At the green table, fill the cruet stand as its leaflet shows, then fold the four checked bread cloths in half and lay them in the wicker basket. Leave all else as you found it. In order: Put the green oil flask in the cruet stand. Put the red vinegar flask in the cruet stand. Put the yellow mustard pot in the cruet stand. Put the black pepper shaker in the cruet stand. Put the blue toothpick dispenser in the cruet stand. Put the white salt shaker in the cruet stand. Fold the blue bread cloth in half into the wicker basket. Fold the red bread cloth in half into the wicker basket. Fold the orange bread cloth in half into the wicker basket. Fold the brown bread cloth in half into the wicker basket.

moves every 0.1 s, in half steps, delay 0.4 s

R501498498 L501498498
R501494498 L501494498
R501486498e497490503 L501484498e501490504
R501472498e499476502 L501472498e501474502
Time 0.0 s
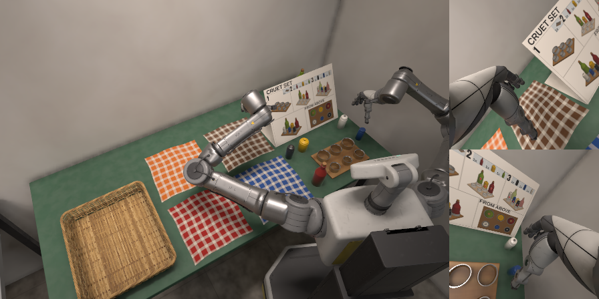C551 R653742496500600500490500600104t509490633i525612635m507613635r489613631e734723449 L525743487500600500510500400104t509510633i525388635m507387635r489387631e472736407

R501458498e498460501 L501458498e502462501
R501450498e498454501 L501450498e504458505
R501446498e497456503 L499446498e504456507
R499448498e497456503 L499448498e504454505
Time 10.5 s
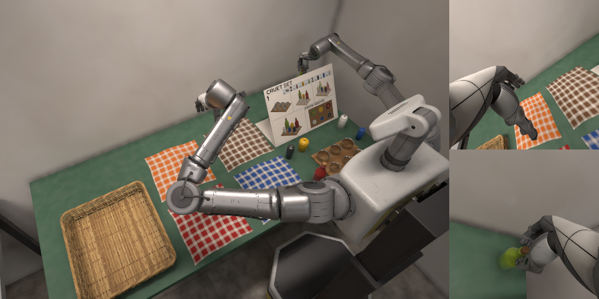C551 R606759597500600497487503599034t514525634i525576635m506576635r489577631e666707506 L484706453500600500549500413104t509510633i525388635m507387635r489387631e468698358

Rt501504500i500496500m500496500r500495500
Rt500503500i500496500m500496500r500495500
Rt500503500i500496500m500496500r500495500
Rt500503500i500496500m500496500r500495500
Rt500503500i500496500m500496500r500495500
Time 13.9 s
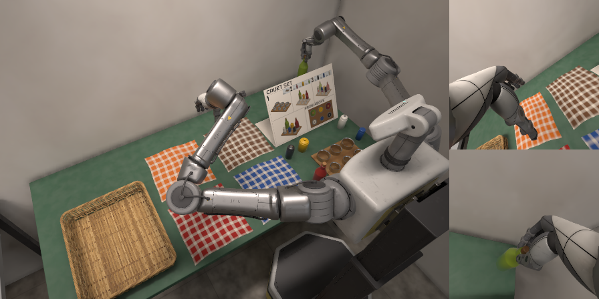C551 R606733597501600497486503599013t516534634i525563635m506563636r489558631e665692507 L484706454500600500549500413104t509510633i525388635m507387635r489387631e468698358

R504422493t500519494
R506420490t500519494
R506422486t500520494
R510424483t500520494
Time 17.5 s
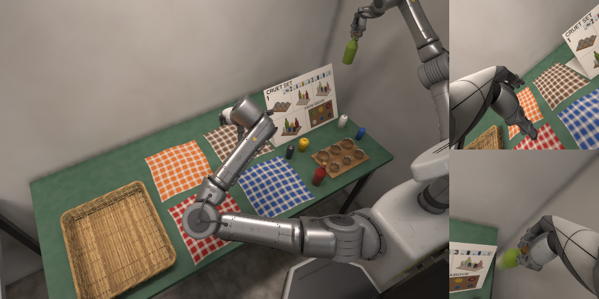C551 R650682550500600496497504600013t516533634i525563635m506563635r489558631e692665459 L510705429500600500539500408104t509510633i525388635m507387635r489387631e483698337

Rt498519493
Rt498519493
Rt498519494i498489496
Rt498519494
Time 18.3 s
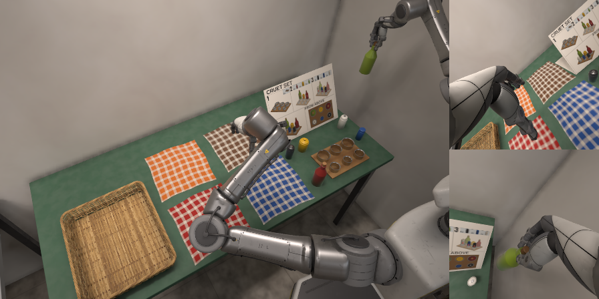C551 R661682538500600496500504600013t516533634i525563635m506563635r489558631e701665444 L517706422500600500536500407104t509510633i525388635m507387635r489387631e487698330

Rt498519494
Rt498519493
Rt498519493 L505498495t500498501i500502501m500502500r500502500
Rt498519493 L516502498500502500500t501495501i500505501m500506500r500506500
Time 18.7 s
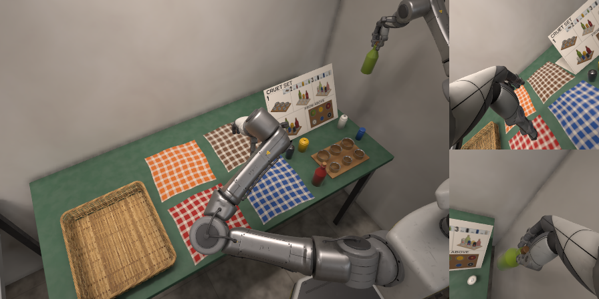C551 R662682537500600496500504600013t516534634i525563635m506563635r489558631e701665444 L517706421500600500536500407104t509510633i525388635m507387635r489387631e487698329

Rt497519494 L527508501500504500500t501492501i500509501m500509500r500509500
Rt497519494 L543514505500506500500t502490500i500509499m500510500r500510500
Rt497519494 L555518505500508500500t502490500m500511500r500510500
Rt497519494 L566520506500510500500t502491500m500511500r500511500
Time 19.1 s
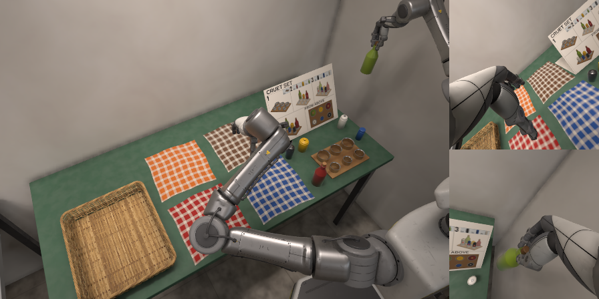C551 R662682537500600496500504600013t516534634i525563635m506563635r489558631e701665444 L518706421500600500536500407101t509508634i525391636m506390635r489389631e487699330

Rt497519494 L572522505500510500500t501491500i500502499m500511500r500511500
Rt497519494 L574524504500512500500t502490500i500506500m500511500r500511500
Rt497519494 L574526506502512499500t502490500i500509500m500511500r500511500
Rt497519494 L574524506502510499500t502490500i500511500m500505500r500505500
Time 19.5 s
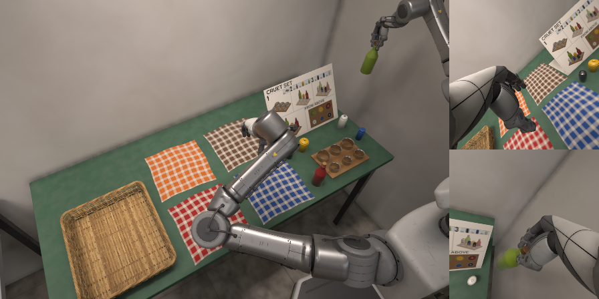C551 R662682537500600496500504600013t516533634i525563635m506563635r489558631e701665444 L529710423500600500530500405078t511496634i525401635m506403635r489402631e489701336

Rt497519494 L574524506499510498500t500497500i500511500m500505500r500505500
Rt497519494 L574526506499512498500t500498500i500505500m500503500r500503500
Rt497519494 L574526506500512500500t500498500i500505500
Rt497519494 L574524504500512500500t500497500i500502500
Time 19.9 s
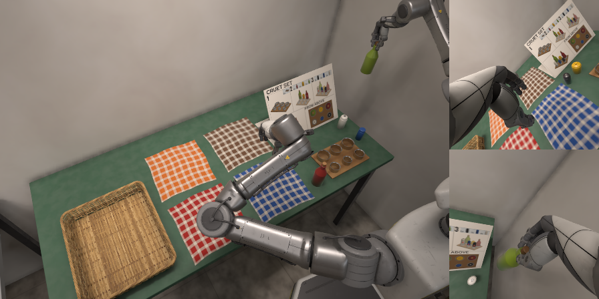C551 R662682537500600496500504600013t516533634i525563635m506563635r489558631e701665444 L545716425499600500523500403055t513484634i525409635m506416635r489415631e492706345

Rt497519494 L572524505500510500500t501486498i500508499m500504499
Rt497519494 L573524507502510499500t500499500i500502500m500501500
Rt497519493 L573524507502512499500t500494499i500504500m500502500
Rt497519493 L574526504499512498500t499506501i500498501m500498501
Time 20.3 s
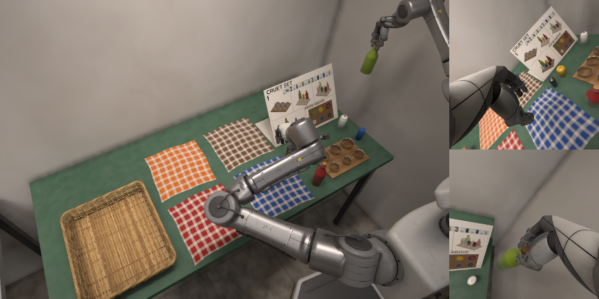C551 R662682537500600496500504600013t516533634i525563635m506563635r489558631e701665444 L558721427500600500516500401048t513482634i525416635m506418635r489418631e496709353

Rt497519494 L572526505499510498500
Rt496519494 L573526507500512500500
Rt496519494 L573526507502514499500
Rt496519494 L570530505502512499500
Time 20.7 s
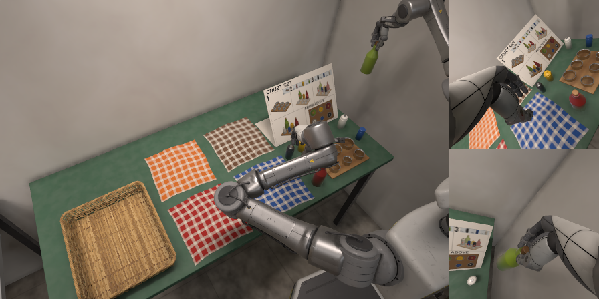C551 R662682537500600496500504600013t516534634i525563635m506563635r489558631e701665444 L576727429500600500506500400039t514475634i525421635m506420635r489418631e506714366

Rt496519494 L566534504499510498500
Rt496519494 L557540503499510498500
Rt496519494 L546544502502510499500
R498496494t496519493 L529544500
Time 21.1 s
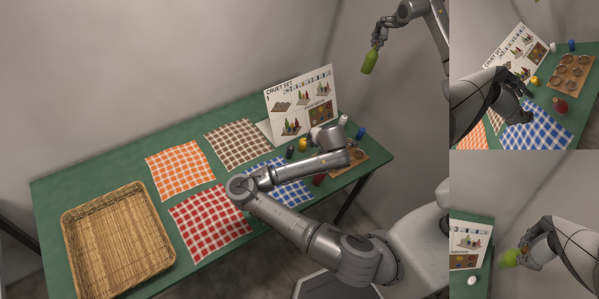C551 R662682537500600496500504600013t516533634i525563635m506563635r489558631e701665444 L591733431499600500498500400044t514480634i525419636m506419636r489418631e515718376

Rt496519493 L514540498
Rt496519493 L505532496
Rt496519494 L501522498
Rt496519494 L499510498
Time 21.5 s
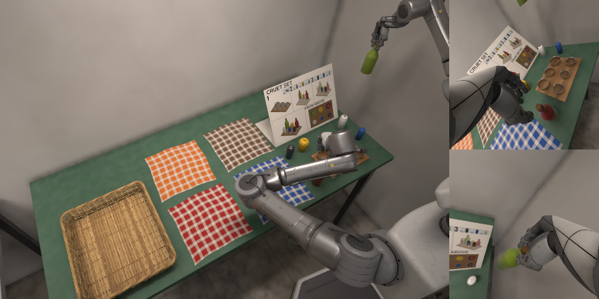C551 R662682538500600496500504600013t516533634i525563635m506563635r489558631e701665444 L601743433499600500491500400045t514480634i525419636m506419636r489418631e521725379

Rt496519494 L497502497
Rt496519494
Rt496519494
Rt496519494
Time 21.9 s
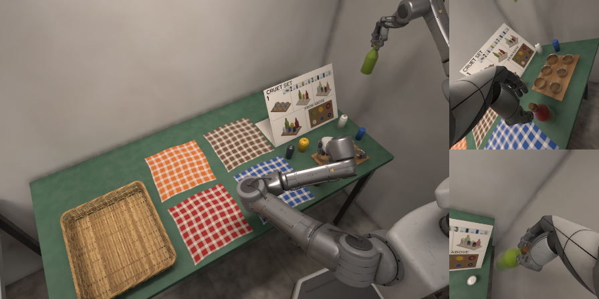C551 R662682537500600496500504600013t516533634i525563635m506563635r489558631e701665444 L602748433500600500491500400045t514480634i525419636m506419636r489418631e522728378

Rt496519494
Rt495519494 L499496496
Rt495519493 L498496494
Rt495519493
Rt495519493
Rt495519494
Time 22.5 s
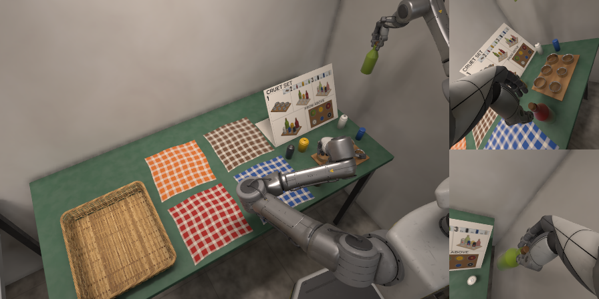C551 R662682537500600496500504600013t516533634i525563635m506563635r489558631e701665444 L602748433500600500492500400045t514480634i525419636m506419636r489418631e521728378

Rt495519494 Lt500498500i500501500m500501500
Rt495519494 L499500498t501496500i500504500m500505500r500504500
Rt495519494 L499506498t501493499i500504499m500503499r500505500
Rt495519494 L499512496t500498500i500502500r500501500
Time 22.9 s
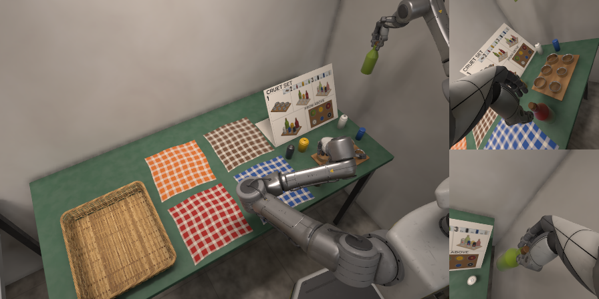C551 R662682537500600496500504600013t516534634i525563635m506563635r489558631e701665444 L602748432500600500492500400045t514480634i525419636m506419636r489418631e521728378

Rt495519494 L497516497t500497499i500503499m500501499r500502500
Rt495519494 L498520499499502498500t500492498i500505499m500503499
Rt495519493i499489496 L499524498t500499500i500501500m500500501
Rt495519493 L499524498500500500500t500495499i500502500m500501500
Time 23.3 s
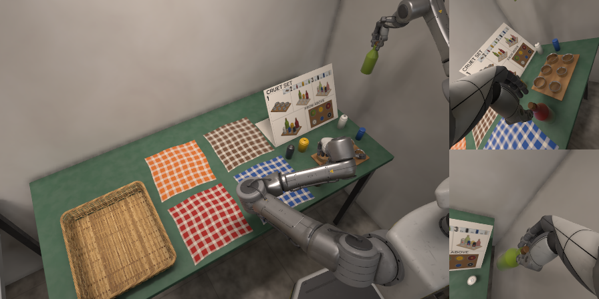C551 R662682537500600496500504600013t516533634i525563635m506563635r489558631e701665444 L602749432500600500492500400036t514475634i525423635m506422635r489422631e521729377

Rt495519493 L499524498t499505501i500497501m500499501
Rt495519494 L499520498
Rt495519494 L499516498
Rt495519494 L498512499
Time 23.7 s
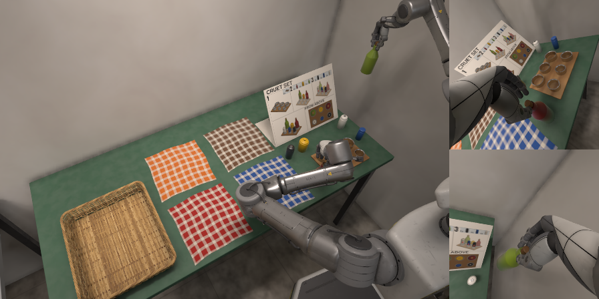C551 R662682537500600496500504600013t516534634i526563635m506563635r489558631e701665444 L602754433500600500491500400031t515471633i525425635m506423635r489423631e521732375

Rt495519494 L498510499
Rt495519494 L499506496
Rt495519494
Rt495519494
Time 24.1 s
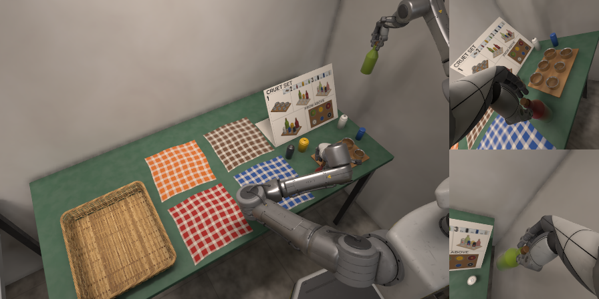C551 R662682537500600496500504600013t516534634i526562635m506563635r489558631e701665444 L602758433500600500491500400035t514475634i525423636m506423635r489423631e521735374

Rt495519493 Lt500499500i500502500m500502500r500502500
Rt495519493 Lt501496501i500505500m500505500r500505500
Rt495519494 Li500505500m500505500
Rt495519494 Lt501496500i500505500m500505500r500505500
Rt495519494 Lt501495500i500505500m500505500r500505500
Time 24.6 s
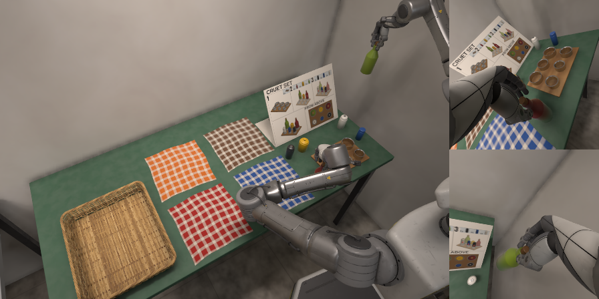C551 R662682537500600496500504600013t516534634i526562635m506563635r489558631e701665444 L602759433500600500491500400035t514475634i525423636m506423635r489423631e521736374

Rt495519494 Lt501495500i500505500m500505500r500505500
Rt495519494 Lt500500499i500506500m500505500r500505500
Rt495519494 Lt500502500i500506500m500505500r500505500
Rt495519494 Li500506500m500505500r500505500
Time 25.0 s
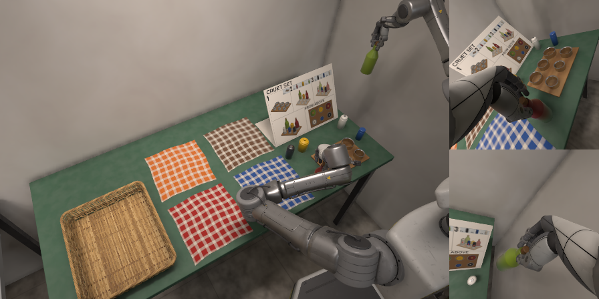C551 R662682537500600496500504600013t516534634i526562635m506563635r489558631e701665444 L602759433500600500491500400026t515471634i525429636m506429636r489429631e521736374

Rt495519493 Li500506500m500506500r500505500
Rt495519493 Li500506500m500506500r500505500
Rt495519494 Li500503500m500506500r500505500
Rt495519494 Li500501499m500506499r500505500
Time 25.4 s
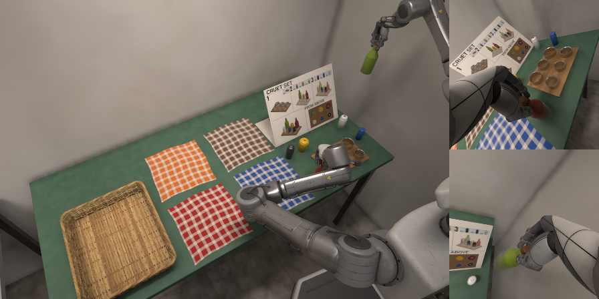C551 R662682537500600496500504600013t516534634i526562635m506563635r489558631e701665444 L602759433500600500491500400019t515471634i525436636m506435636r489435631e521736374

Rt495519494 Lt501490498i499505498m500502499r500507500
Rt495519494 Lt502481495i498509496m500502497r500505500
Rt495519494 Lt502479495i498510497m500503498
Rt495519494 Lt502482495m500505497
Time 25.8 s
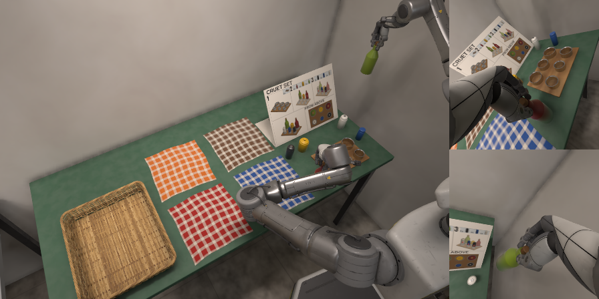C551 R662682537500600496500504600013t516534634i526562635m506563635r489558631e701665444 L602759433500600500491500400016t515473635i525440636m506441636r489441631e521735374

Rt495519494 Lt502483496i498511496
Rt495519494 Lt501483495i498512495m500506497
Rt495519494 Lt502482495
Rt495519493 Lt502481495
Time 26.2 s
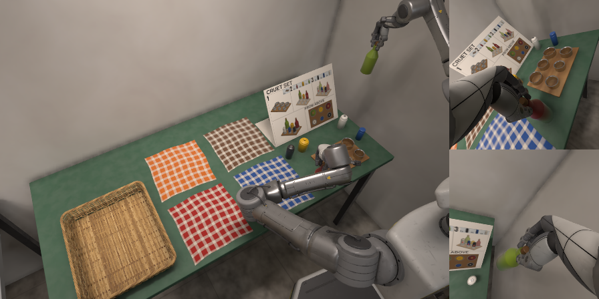C551 R662682537500600496500504600013t516534634i526562635m506563635r489558631e701665444 L602759433500600500491500400014t515470634i525440636m507440636r489447632e521736374

Rt495519493 L499496498t502481495i498512496m499506497
Rt495519494 L499490498t502480494
Rt495519494 L499482498t502480494m499507497
Rt495519494 L499470496t502479494i497514494
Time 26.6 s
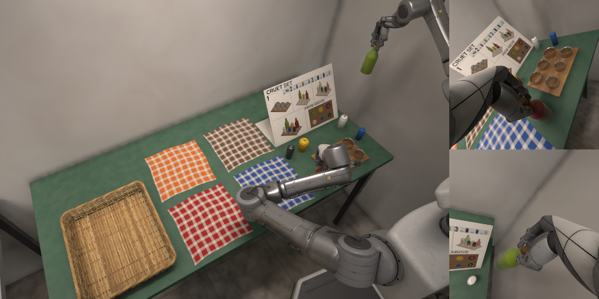C551 R662682537500600496500504600013t516534634i526562635m506563635r489558631e701665444 L602759433500600500491500400014t515470634i525440636m507440636r489447631e521736374

Rt495519494 L499460496t502478493i496516493e495472512
Rt495519494 L499448498t502478493
Rt495519494 L505442503t502477493i497515494
Rt495519494 L515446515500502500500t502477493
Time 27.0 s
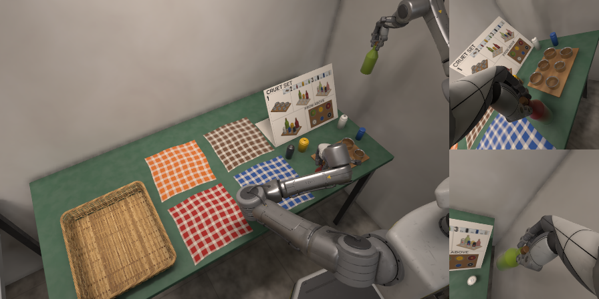C551 R662682538500600496500504600013t516534634i526562635m506563635r489558631e701665444 L602758433500600500491500400013t515469634i526440637m506440635r489447631e521735374

Rt495519494 L526454526500504500500t502477493
Rt495519494 L535470536500506500500t502477493
Rt495519494i497489496 L541484542500508500500t502477493
Rt495519494 L544492544500508500500t502478493
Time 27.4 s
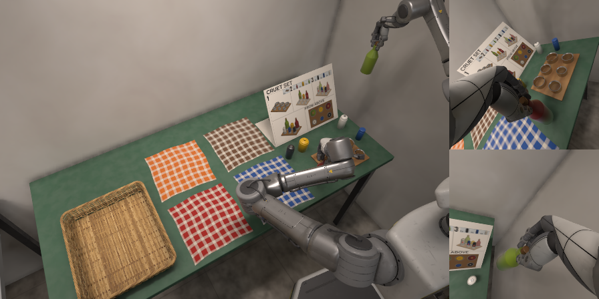C551 R662682537500600496500504600013t516534634i526562635m506563635r489558631e701665444 L603747434500600500491500400013t515469634i525440636m506441635r489447631e522727379

Rt495519493 L544494544502506499500t502478493
Rt495519493 L543496542501506498500t502478493
Rt495519493 L541496542502508499500t502478493
Rt495519494 L542496544502508499500t502478493i496516494
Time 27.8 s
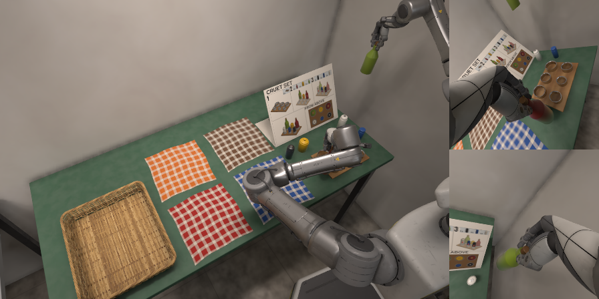C551 R662682538500600496500504600013t516533634i525562635m506563635r489558631e701665444 L610742443500600499486499401012t515469634i526440636m506440636r489447631e530722387

Rt495519494 L544496544502506499500t502478493
Rt495519494 L544498544502506499500t502478493
Rt495519494 L544496544502506499500t502478493
Rt494519494 L541496542502508499500t502478493e543484521
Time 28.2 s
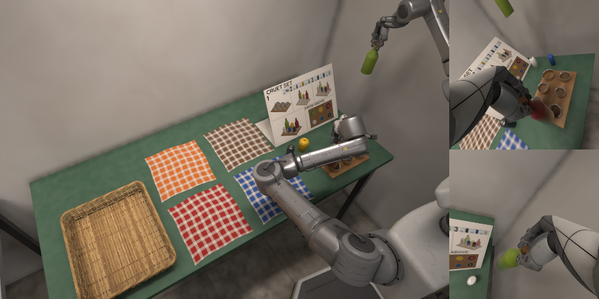C551 R662682538500600496500504600013t516534634i525563635m506563635r489558631e701665444 L619742453500600499481499402012t515469634i526440636m506440636r489447631e539720393

Rt494519494 L542494544501508498500t502478493e545482520
Rt494519493 L542494544501506498500t502478493i495516493e547486518
Rt494519493 L544496544502506499500t502478493e550486517
Rt494519494 L543496542502506499500t502478493e552484516
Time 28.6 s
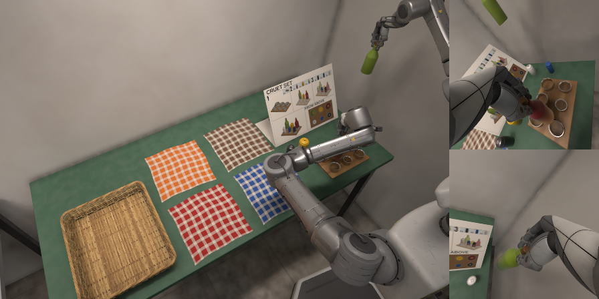C551 R662682538500600496500504600013t516533634i525563635m506563635r489558631e701665444 L629742463500600499476499403012t515469634i527440637m506440636r489447631e549717398

Rt494519494 L543496542502506499500t502478493
Rt494519494 L541496541504506499500t502478493i498517493
Rt494519494 L536498540504506499500t502478493
Rt494519494 L530502533502506499500t502478493
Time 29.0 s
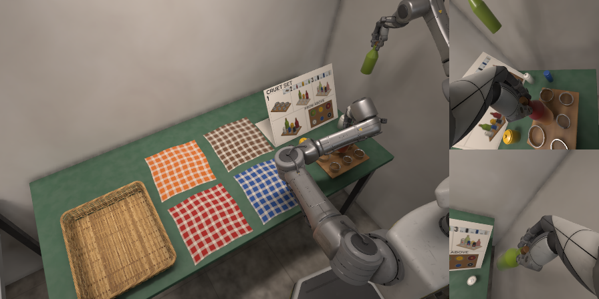C551 R662682538500600496500504600013t516533634i525563635m506563635r489558631e701665444 L638742473500600499471499404013t515469634i524439637m506441635r489447631e559713402

Rt494519494 L524510525502506499500t501478493
Rt494519494 L515518515t501478493
Rt494519493 L505520505t501478493
Rt494519493 L499516498t501478493
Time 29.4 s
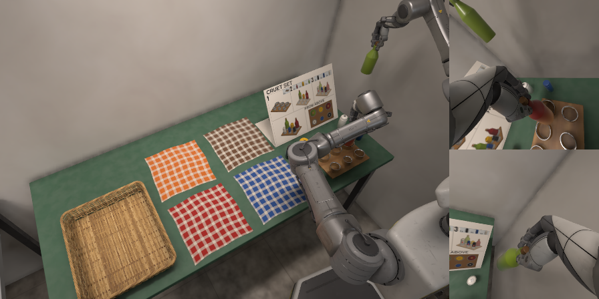C551 R662682538500600496500504600013t516533634i525563635m506563635r489558631e701665444 L646742481500600499468499405013t515469634i525440636m506441636r489447631e568711404

Rt494519494 L499510496t501478493
Rt494519494 L499504496t501478493
Rt494519494 Lt501478493
Rt494519494 L499496496t501478493
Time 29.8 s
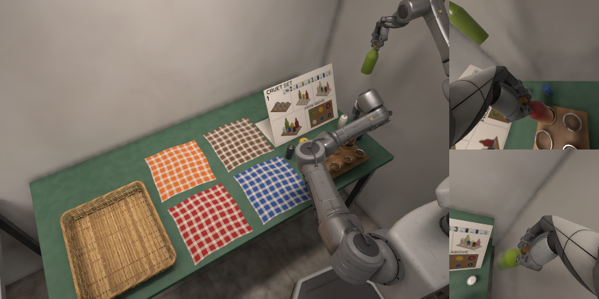C551 R662682538500600496500504600013t516533634i525563635m506563635r489558631e701665444 L649747486500600500465500406013t515469634i525440636m506441636r489447631e573712405

Rt494519494 Lt501478493
Rt494519494 Lt501478493
Rt494519494 L499496496502500499500t501478493
Rt493519493 L497498497t501478493
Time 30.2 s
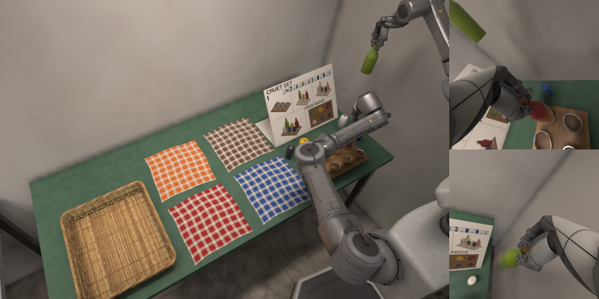C551 R662682538500600496500504600013t516533634i525563635m506563635r489558631e701665444 L650748486500600500465500406013t515469634i525440636m506441636r489447631e573713404

Rt493519493 L497498497503500497500t501478493
Rt493519493 L497498497503500497500t501478493
Rt493519494 L497500497503500497500t501478493
Rt493519494 L499504496503500497500t501478493
